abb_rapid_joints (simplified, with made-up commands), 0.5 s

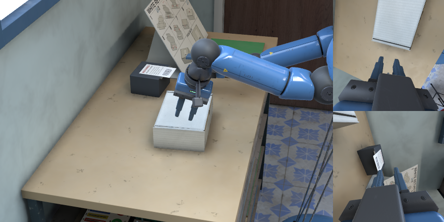R joints -3 -11 84 -121 -21 34, 553 -260 127, 96 -26 -10, 10 -3 99, 30. L joints -4 12 98 12 -94 -88, 555 132 160, 25 -23 -94, -96 6 -27, 28. Torso joints 800. Base. Camera 492 1469 976, 7 -85 -52, -100 -7 -2
T_ROB_R: MoveAbsJ [-3.1,-11.0,83.6,-120.8,-21.1,34.4], v10, fine, tool0;
T_ROB_R: g_MoveTo 30.2;
T_ROB_L: MoveAbsJ [-4.2,11.7,98.2,12.5,-94.1,-88.1], v10, fine, tool0;
T_ROB_L: g_MoveTo 28.2;
Set_torso [800.4];
Set_base [0.0,0.0,0.0];

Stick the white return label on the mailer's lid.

T_ROB_R: MoveAbsJ [-0.8,-1.1,64.6,-140.9,-25.6,55.3], v200, fine, tool0;
T_ROB_L: MoveAbsJ [-4.2,11.7,98.3,12.4,-94.2,-88.1], v10, fine, tool0;
Set_base [0.0,-0.1,0.0];
